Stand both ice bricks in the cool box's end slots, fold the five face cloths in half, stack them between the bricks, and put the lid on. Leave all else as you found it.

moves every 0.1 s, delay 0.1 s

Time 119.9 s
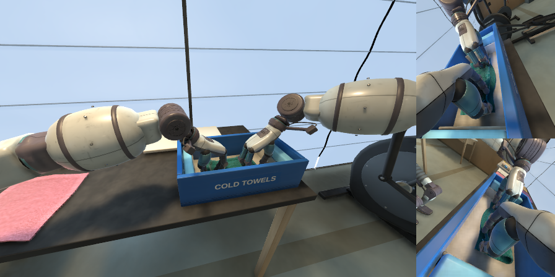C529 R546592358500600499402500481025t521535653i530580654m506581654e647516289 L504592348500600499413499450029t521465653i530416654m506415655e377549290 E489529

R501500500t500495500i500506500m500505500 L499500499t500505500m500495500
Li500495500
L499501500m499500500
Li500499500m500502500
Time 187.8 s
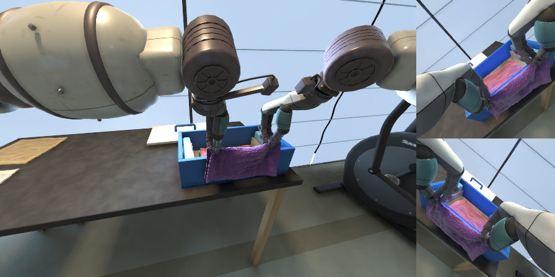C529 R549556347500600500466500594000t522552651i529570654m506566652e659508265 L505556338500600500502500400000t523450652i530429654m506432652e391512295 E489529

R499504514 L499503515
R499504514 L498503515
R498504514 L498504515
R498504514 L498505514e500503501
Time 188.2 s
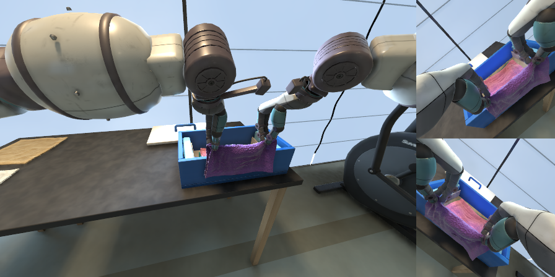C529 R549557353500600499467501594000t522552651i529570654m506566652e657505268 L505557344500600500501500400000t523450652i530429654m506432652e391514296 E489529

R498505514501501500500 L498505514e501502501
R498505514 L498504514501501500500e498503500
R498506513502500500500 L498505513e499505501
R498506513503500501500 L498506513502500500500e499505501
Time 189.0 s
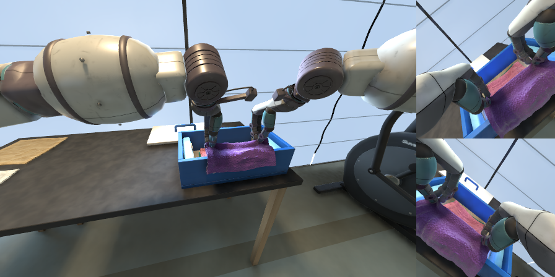C529 R547562364499600504468496595000t522552651i529570654m506566652e653503274 L503562355500600504500504400000t523450652i530429654m506432652e391518296 E489529

R498508512504500501500 L498508512503500500500
R498508512504500500500 L497509512503500500500
R498508512503500500500 L497509512504500501500
R498508511503500501500 L497508512504500501500
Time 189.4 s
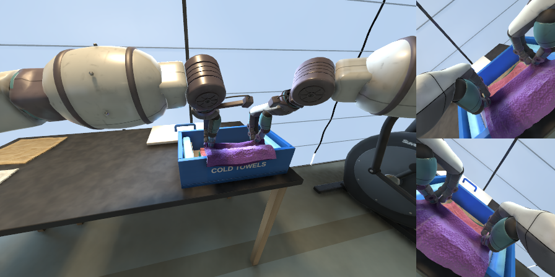C529 R546565369498600509468491594000t522552651i529570654m506566652e652503276 L502565361499600508500508400000t523450652i530429654m506432652e391520297 E489529

R498509511503500501500 L498508511504500500500
R498510511504500501500 L498509511503500500500
R497509511504500501500 L498510511503500501500
R497509511504500501500 L498510511504500501500e501503501
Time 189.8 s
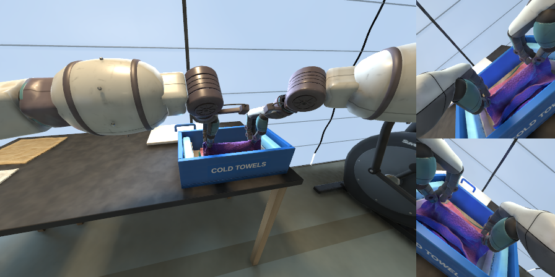C529 R545569374497599512468488594000t522552651i529570654m506566652e651504278 L501568365498599512500512401000t523450652i530429654m506432652e391522297 E489529

R498509511503500501500 L499509511504500501500
R498508511503500501500 L498508511504500500500
R498509511503500501500 L497510511503500500500
R498508512505500501500 L497509512504500501500
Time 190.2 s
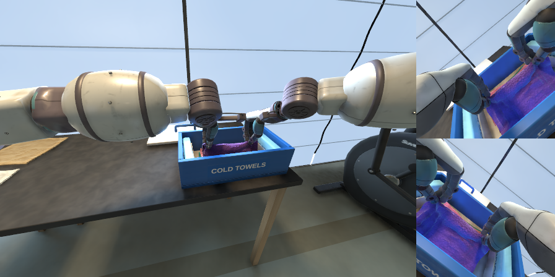C529 R544573378496599516468483593000t522552651i529570654m506566652e650505281 L501573370497598517500517401000t523450651i530429654m506432652e391525298 E489529

R498508512505500500500 L498508512504500501500
R498508512505500501500 L499507512505500501500
R498507512505500501500 L498507512505500501500
R498508511505500501500 L497508512505500501500e501503501
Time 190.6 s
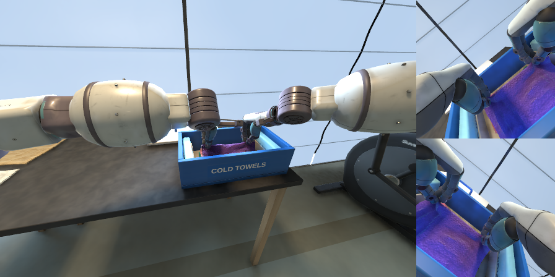C529 R543576384495597523469477592000t522552651i529571654m506566652e648507283 L500576375496597523500523403000t523450651i530429654m506432652e391528299 E489529

R497507511505500501500 L497509512505500501500
R497508511504500501500 L498509511505500501500
R498509511504500501500 L498509511504500501500
R498511511504500501500 L498510511504500500500
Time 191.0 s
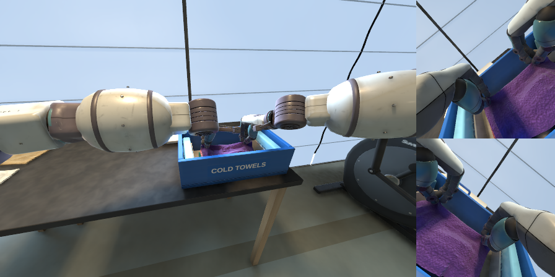C529 R542579389494596529469471591000t522552651i529571654m506566652e647509286 L499579380494596529499529404000t523450651i530429654m506432652e392529299 E489529

R499511510503500501500 L498510510503500500500
R499509508 L498509508
R499506505502500500500 L499506506502500500500
R499503503 L499504503
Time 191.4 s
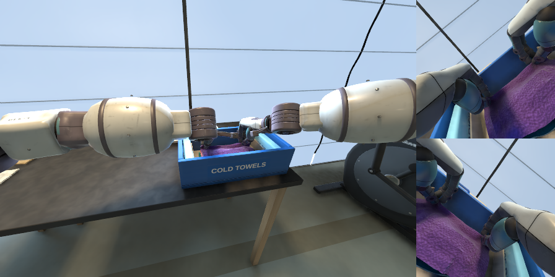C529 R542583393493594532469467589000t522552651i529571654m506566652e646511289 L498583385494594533499533405000t523450651i530429655m506432652e392533300 E489529

hold
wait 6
Rt503523490i500481492m500495498 Lt502475490i499520492m500506498
R500500499t501511496i500489496m500499500 L500500499t501488496i499511496m500501500
R500499498t500496501i500499499m500506502 L500499498t499503500i500501499m500496501
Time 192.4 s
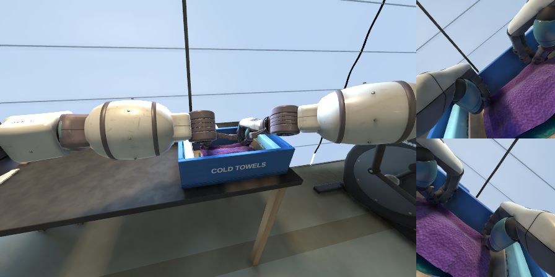C529 R542584394493594533469466589000t522552651i530571654m506566652e646512289 L498584385494594534499534406000t522450652i530429655m506432653e392534300 E489529

Rt499493502i499501500 Lt499506502i500499500m500496502
R501498498t499488502i499505500m500509502 L501499498t499510502i500495500m499493501e501494500
R501499498t499492502i500503501m500503501 L501499498i500497500m499497500e501495500
R501499498t500494500i500504500m500504500 L501498498t500506500i500495500m500496500
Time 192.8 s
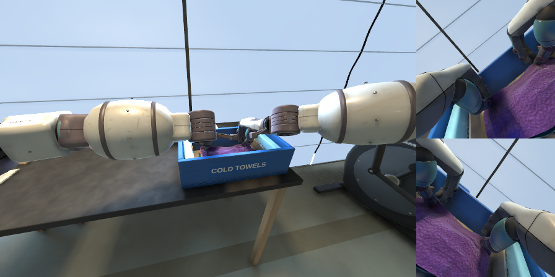C529 R542583393493594534469466589010t521543653i530573654m506574655e647512288 L498583385494594534500534406012t521458654i530426654m506425655e392532300 E489529

R500499498t500495500i500505500m500505500 Lt500505500i500496500m500496500
L499500499
Lt500502500
Li500499500
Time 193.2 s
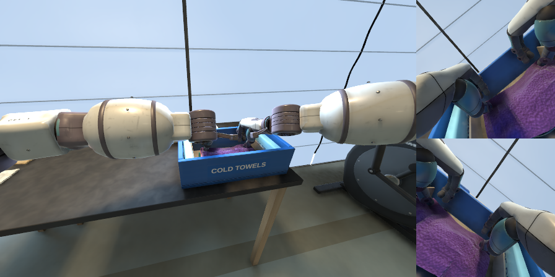C529 R542583392493594534469466589020t521538653i530578655m506578655e647512288 L498583384494594534499534406021t521463654i530422654m506421654e392532300 E489529

hold
L501499500t500501500i500499500m500499500
R500496500t500499500i500501500m500501500 L501495500
R500490499 L500490499t500502500i500499500m500499500
R501483498499500500500t500498500i500502500m500502500 L500484498499500500500t500502500i500498500m500498500
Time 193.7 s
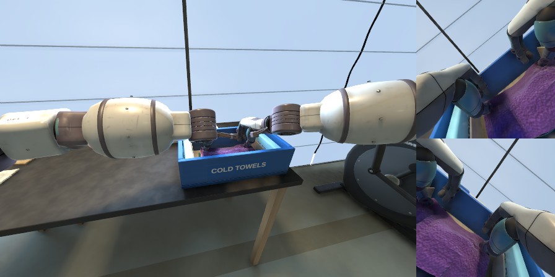C529 R542581392493594534469466589023t521537653i530580655m506580655e647511287 L498581384494594534499534406024t521464653i530420654m505420654e392531299 E489529

R501479497497500500500t500499500i500501500m500501500e501491494 L500479497497500500500
R502477497493499498500t500498500i500502500m500502500e497484495 L500476497493500499500t500501500i500498500e502482497
R503477497489499497500i500501500m500501500 L500476496489499498500t500501500m500499500
R503477496488499497500t501498500i500502500m500502500 L500476495487499497500t500502500i500499500m500499500
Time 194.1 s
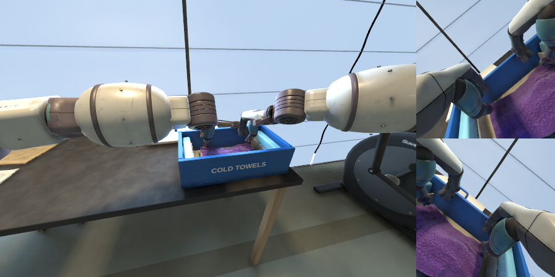C529 R543574391494596527468472591026t521535653i530581655m506581655e647507286 L498574382494596528500528404027t521465653i530418654m505418654e392527299 E489529

R504479494488499497500i500501500m500501500 L499479493487499498500i500499500m500499500
R504483495490500498500t500499500i500501500m500501500 L498483494490499498500m500499500
R503487496492500498500t500499500 L500487495493500499500
R502494498495500499500 L500494497496500499500
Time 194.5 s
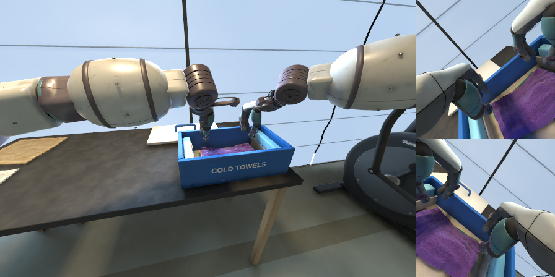C529 R544565388497599511467488594029t521533653i530583655m506583655e643498285 L498565379497599511502511401030t521467653i530417654m505417655e393522299 E489529

L500498499
hold
R500500500
R499499499 L499499499
R495495496498500499500 L495495496498499500500e497494497
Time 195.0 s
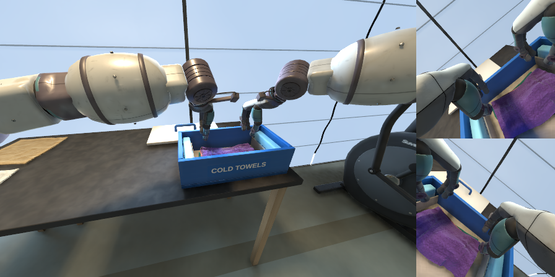C529 R544565387498600509466490594030t521533653i530583655m506583655e643497285 L498565379498600510502510400030t521467653i530417654m505417655e393521298 E489529

R490490492496499499500 L490490492496499499500e493491494
R482485487494499498500 L482485486493499498500
R476484482493499498500 L475484481492498498500
R471487477 L471487477
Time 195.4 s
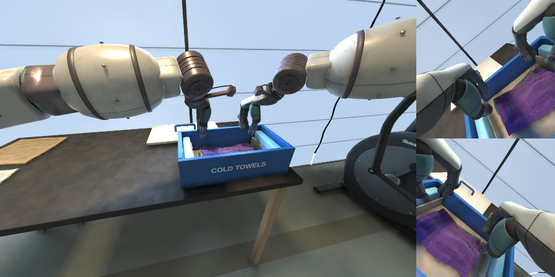C529 R539560383499600503465497594030t521533653i530583655m506583655e638491286 L493560374499600503503503400030t521467653i530417654m505417655e388518294 E489529

R470493475 L470493475e473497480
R471497474 L470497473499500500500e470499477
R471497475 L470496474e469499475
R470498474 L470498474e472502476
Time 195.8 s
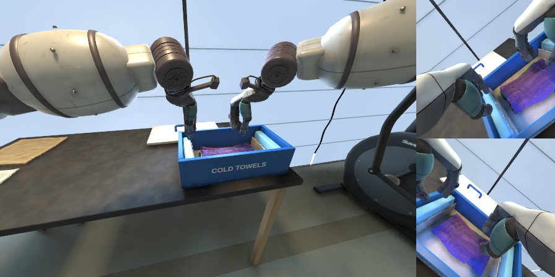C529 R527558373500600501465499594030t521533653i530583655m506583655e633485287 L480557364500600500504500400030t521467653i530417654m505417655e376518286 E489529

R469498475 L470498474e471502474
R470500474 L470500474e472503473
R471498476 L471498475
R476500479 L476500479
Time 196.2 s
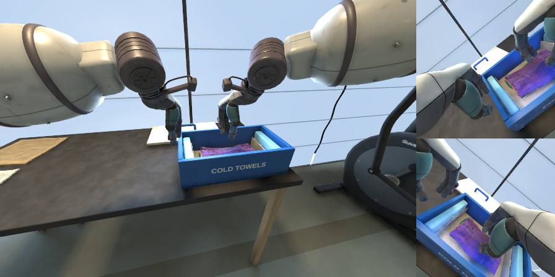C529 R515556362500600501465499594030t521533653i530583655m506583655e627479289 L468556353500600500504500400030t521467653i530417654m505417655e364519274 E489529

R482498486 L483498485
R491501492 L491500492
hold
hold
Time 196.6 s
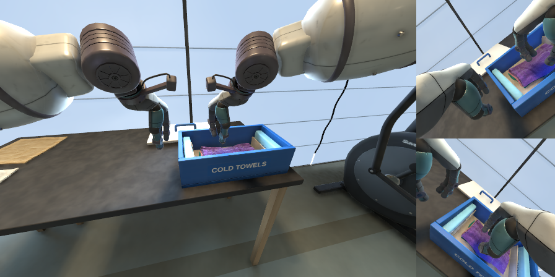C529 R509556357500600501465499594030t521533653i530583655m506583655e624476290 L462556348500600500504500400030t521467653i530417654m505417655e360520270 E489529

hold
hold
hold
B500502500
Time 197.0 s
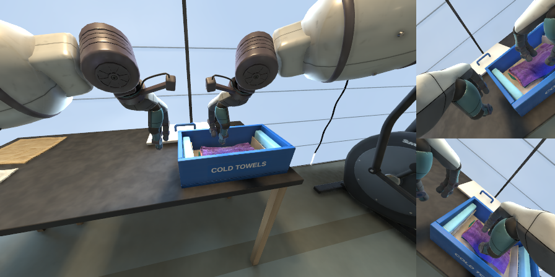C529 R509556357500600500465500594030t521533653i530583655m506583655e623476290 L462556347500600500504500400030t521467653i530417654m505417655e360520270 E489529

B500504500
B501507500
B501508500
B501510500
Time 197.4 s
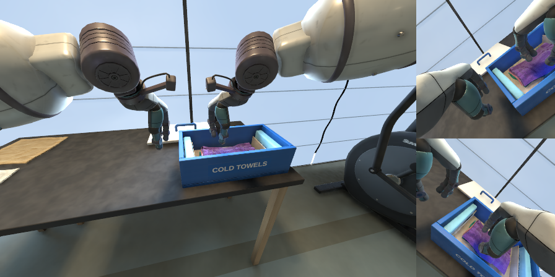C529 R509556357500600500465499594030t521533653i530583655m506583655e623476290 L462556348500600500504500400030t521467653i530417654m505417655e359520270 E489529

B501511500
B501513500
B501515500
B501517500
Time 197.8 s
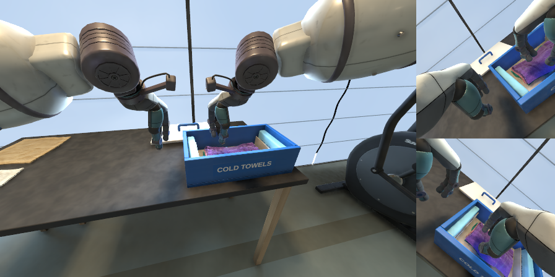C529 R509556357500600500465500593030t521533653i530583655m506583655e622476289 L462556348500600500504500400030t521467653i530417654m505417655e359520270 E489529

B501518500
B501520500
B502522500
B502523500
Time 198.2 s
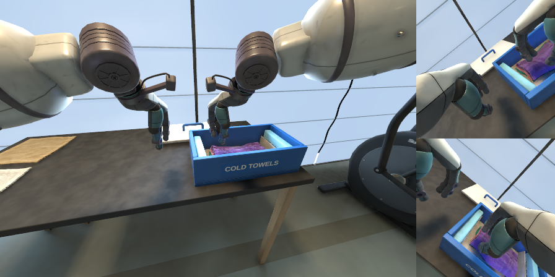C529 R509556357500600500465500593030t521533653i530583655m506583655e623476290 L462556348500600500504500400030t521467653i530417654m505417655e360520270 E489529

B502525501
B502526501
B502528500
B502529500
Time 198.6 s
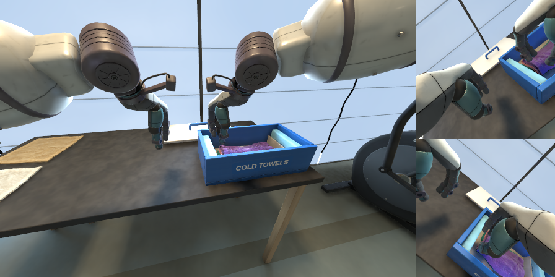C529 R509556357500600500465500593030t521533653i530583655m506583655e622476289 L462556348500600500504500400030t521467653i530417654m505417655e358520270 E489529

B502530500
B503531500
B503533500
B503534500
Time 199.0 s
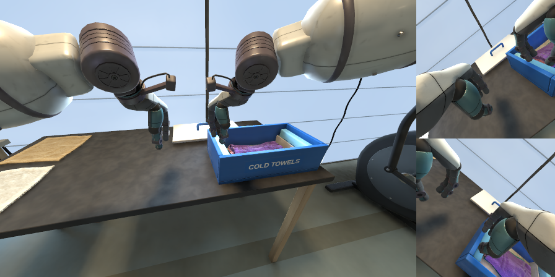C529 R509556357500600500465499593030t521533653i530583655m506583655e622476290 L462556348500600500504500400030t521467653i530417654m505417655e358520270 E489529

B502535500
B502536500
B503538500
B503539500
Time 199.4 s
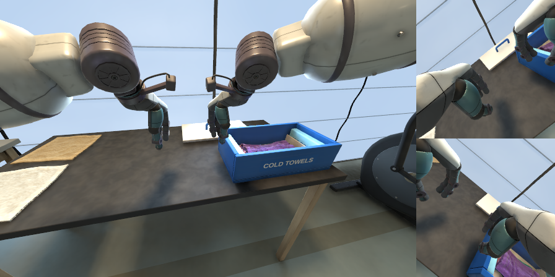C529 R509556357500600500465500593030t521533653i530583655m506583655e623476290 L462556348500600500504500400030t521467653i530417654m505417655e360520270 E489529

B503539501
B503539501
B503540500
B503541500
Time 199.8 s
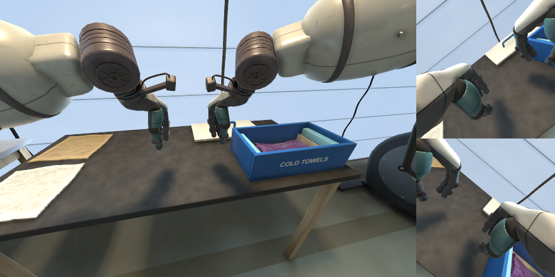C529 R509556357500600500465500593030t521533653i530583655m506583655e623476290 L462556348500600500504500400030t521467653i530417654m505417655e360520270 E489529

B503542500
B504543501
B504543500
B503543500
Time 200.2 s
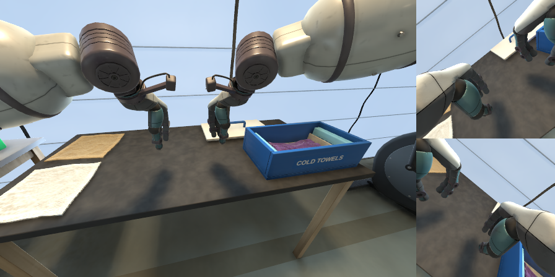C529 R509556357500600500465500593030t521533653i530583655m506583655e623476290 L462556348500600500504500400030t521467653i530417654m505417655e360520270 E489529

B503543500
B503544500
B503544500
B503544500
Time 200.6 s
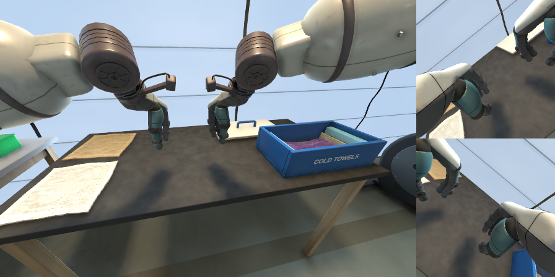C529 R509556357500600500465499594030t521533653i530583655m506583655e623476290 L462556348500600500504500400030t521467653i530417654m505417655e360520270 E489529

B504544501
B504544501
B503544500
B503543500
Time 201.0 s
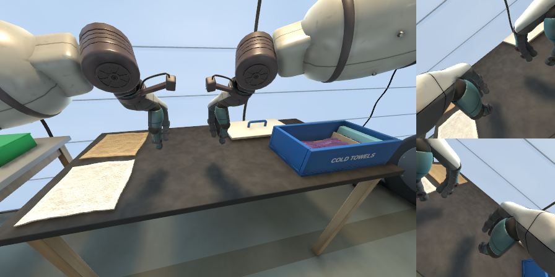C529 R509556357500600500465500593030t521533653i530583655m506583655e621476289 L462556348500600500504500400030t521467653i530417654m505417655e358520269 E489529

B503543500
B503543500
B503542500
B504541500
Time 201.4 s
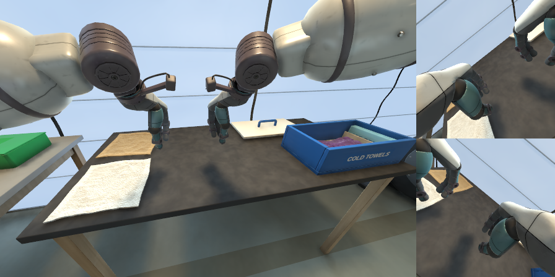C529 R509556357500600500465500594030t521533653i530583655m506583655e621476289 L462556348500600500504500400030t521467653i530417654m505417655e358520269 E489529

B504541501
B503541500
B503540500
B503539500
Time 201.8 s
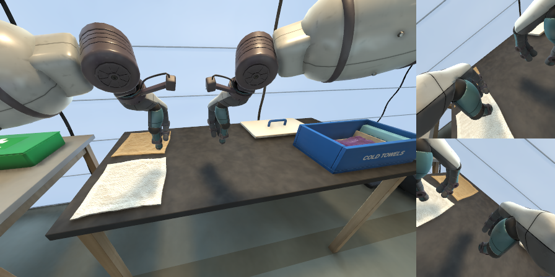C529 R509556357500600500465500594030t521533653i530583655m506583655e621476289 L462556347500600500504500400030t521467653i530417654m505417655e358520269 E489529

B503538501
B502537501
B502536500
B503535500
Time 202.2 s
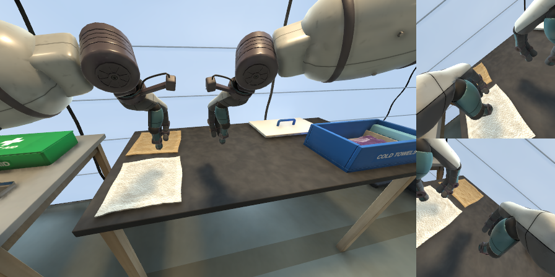C529 R509556357500600500465500594030t521533653i530583655m506583655e622476289 L462556347500600500504500400030t521467653i530417654m505417655e358520269 E489529

B503534500
B503532500
B502531500
B502530500
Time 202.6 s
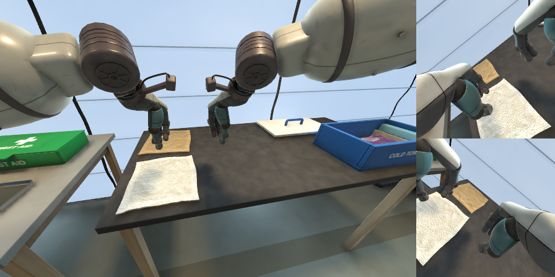C529 R509556357500600500465500593030t521533653i530583655m506583655e622476289 L462556348500600500504500400030t521467653i530417654m505417655e359520269 E489529

B502529500
B502527500
B502526501
B502524501
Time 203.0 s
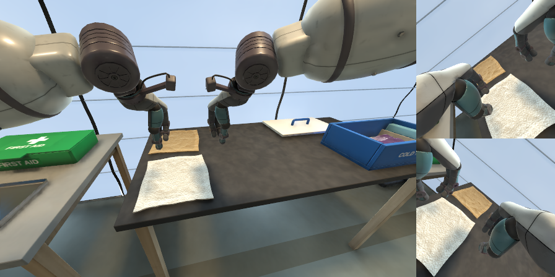C529 R509556357500600500465500593030t521533653i530583655m506583655e624476290 L462556348500600500504500400030t521467653i530417654m505417655e360520270 E489529

B502523500
B502521500
B502520500
B501518500
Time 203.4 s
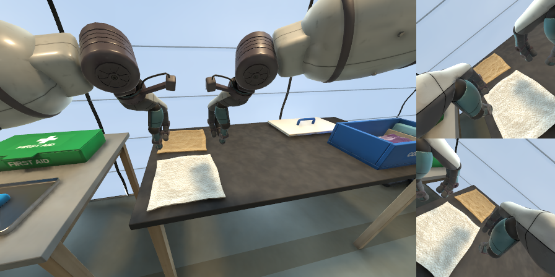C529 R509556357500600500465500593030t521533653i530583655m506583655e622476290 L462556348500600500504500400030t521467653i530417654m505417655e359520270 E489529

B501516500
B501514500
B501513500
B501511500
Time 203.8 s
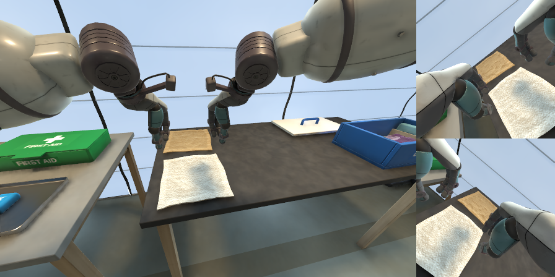C529 R509556357500600500465500593030t521533653i530583655m506583655e623476290 L462556348500600500504500400030t521467653i530417654m505417655e360520270 E489529

B501509500
B501507500
B500506500
B500504500
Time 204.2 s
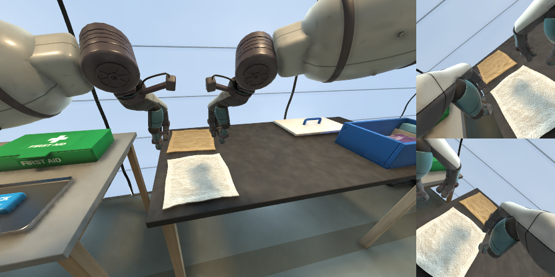C529 R509556357500600500465500594030t521533653i530583655m506583655e623476290 L462556348500600500504500400030t521467653i530417654m505417655e360520270 E489529

hold
hold
hold
R502507502e500498503 L503507502e501499501
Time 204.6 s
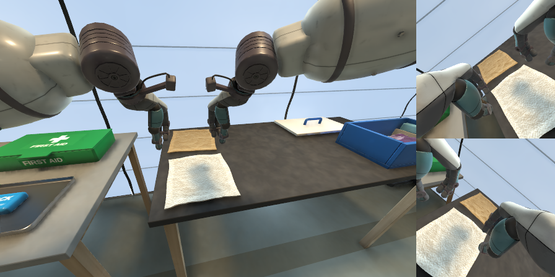C529 R509556357500600500465500594030t521533653i530583655m506583655e623476290 L462556348500600500504500400030t521467653i530417654m505417655e360520270 E489529

R503516503i500501500m500501500 L505516503
R505526505 L507527504
R507536506 L509536505
R507537507 L509538506e504517509
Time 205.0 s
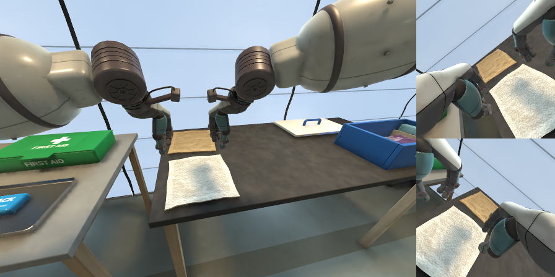C528 R510565359500600500465500594030t521533653i530584655m506584655e624480293 L464565349500600500504500400030t521467653i530417654m505417655e361525273 E489529

R506538505t500499500 L508538505t500501500i500499500m500499500e502517507
R505537503 L506538503e502518506
R503537501 L504538502e500519504
R502538501 L502538501e500519503
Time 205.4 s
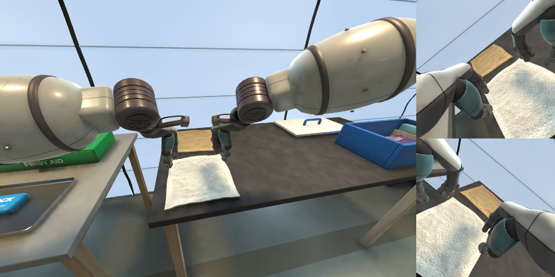C529 R512581361500600500465500594031t521532653i530584655m506584655e623487298 L467581351500600500504500400031t521468653i530416654m505416655e362532276 E489529

R501538501 L501538501e498519501
R500531500 L500532500e498516500
R499522500 L500522500e499511500
R500511499 L500511499
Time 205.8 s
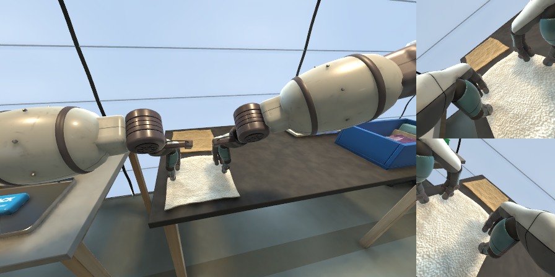C529 R513595361500600500465500594031t521532653i530584655m506584655e622492303 L467595351500600500504500400032t521468653i530416654m505416655e362538276 E489529

L500504499
hold
R500500500 L500500500500501500500
hold
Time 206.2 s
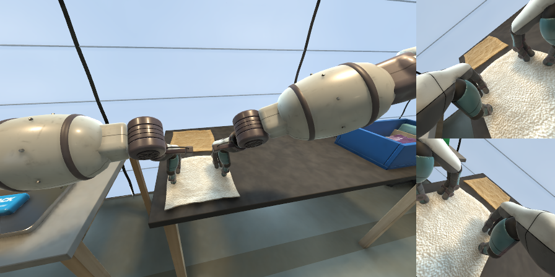C529 R513596361500600501465500594031t521532653i530584655m506584655e622493303 L467597351500600500504500400032t521468653i530416654m505416655e362539276 E489529

hold
hold
R500501500 L500501500
R500502500 L500503500
